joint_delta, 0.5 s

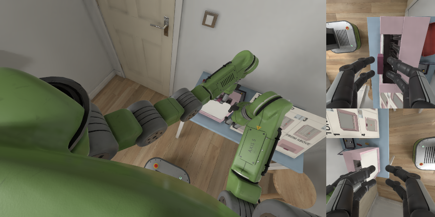R joints -4 -53 96 77 137 125 -33, 457 -170 332, 34 3 -94, -93 11 -34, 22, tips 18 -19 146, 18 19 146, -18 19 147, -18 -19 147. L joints -30 51 8 45 133 130 -23, 597 -106 264, 0 0 -100, 99 -12 0, 27, tips 18 22 146, 18 -21 146, -18 -21 146, -18 21 146. Torso joints 778. Base. Head 24 62. Camera 93 25 886, 43 19 -88, 41 -91 0

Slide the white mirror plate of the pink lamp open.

R500500500500500500500501t500499500i500500500m500500500r500500500 L500500481498525461525501t500498500i500501500m500501500r500499500
